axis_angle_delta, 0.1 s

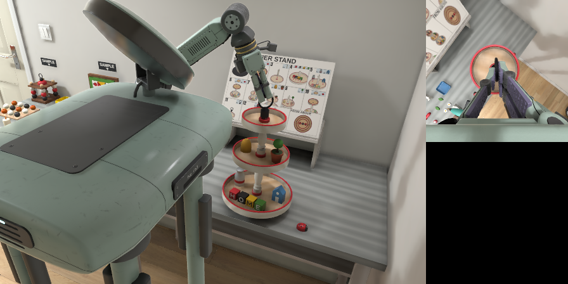R 542 -151 429, 19 -35 -92, -80 -59 6, 5. Base. Camera -427 -422 816, 79 36 -49, 42 -91 1

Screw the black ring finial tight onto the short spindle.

position: 0.1 -0.1 0.0; rotation: 0.44 -0.04 -0.90 7.2; gripper: 2.0
base: 0.0 0.0 0.0
